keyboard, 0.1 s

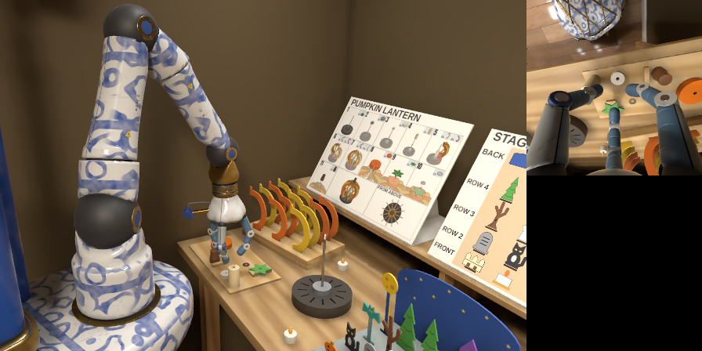R -79 541 998, 4 100 -3, 20 2 98, 39, tips 0 -27 147, 24 14 147, -23 14 146. Base. Camera 616, 0 33 95, 100 -1 0

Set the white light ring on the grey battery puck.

> a2 f10 w1 e1
